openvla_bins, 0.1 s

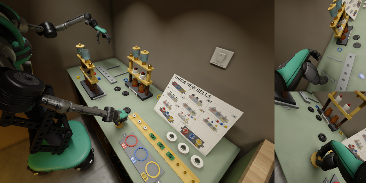R -118 199 793, -4 78 63, 40 -56 73, 8, tips 15 33 124, 24 55 125, 6 57 125, -10 41 62, -21 39 56. L -303 -443 1109, -4 78 62, -100 -2 -4, 68, tips 15 -5 124, 24 -88 126, 6 -88 125, -10 -40 66, -21 -39 59. Base. Camera 1443, 4 -78 -62

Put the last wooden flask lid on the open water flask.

128 123 124 128 127 127 0 128 128 128 128 128 128 128 128 128 128 128 127 128 128 128 128 128 128 128 128 128 182 128 128 128 128 128 128 128 128 128 128 128 128 128 128 128 128 128 128
